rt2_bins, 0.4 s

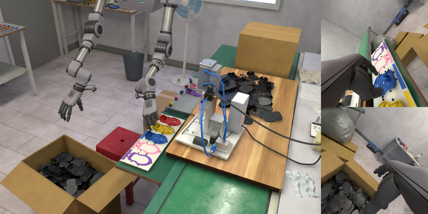R 642 -76 52, -1 -11 -99, 100 -9 0, 96, tips 15 -12 123, 26 105 124, 5 106 125, -16 106 122, -40 102 103. L 566 377 73, 2 38 -93, -97 -22 -11, 20, tips 15 -21 125, 22 -70 126, 5 -44 74, -11 -40 66, -27 -38 59. Base. Camera 1657 929 963, -77 -36 -53, -44 90 2

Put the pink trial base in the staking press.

0 128 128 128 128 128 128 0 128 128 128 128 128 128 128 128 128 128 128 128 128 128 128 56 130 132 126 128 130 207 128 128 128 128 128 128 128 128 128 128 128 128 128 128 128 128 128 128
